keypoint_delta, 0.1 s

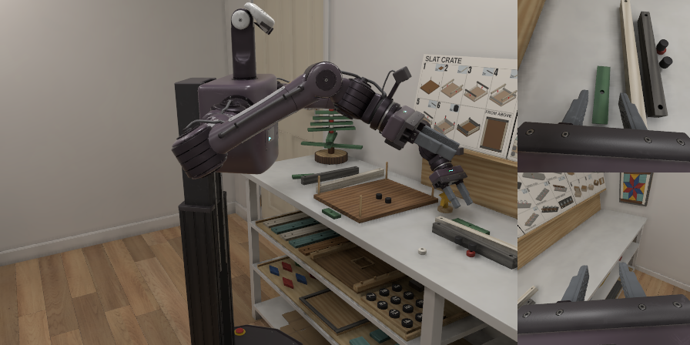R 352 248 878, 80 42 -42, -46 0 -89, 44. L 635 589 1447, 31 71 -63, -90 0 -44, 44. Base. Camera 668, -1 30 95, 100 4 0

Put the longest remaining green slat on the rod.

R499500500501499501501499501 L501505499502500501502499501 B500500500
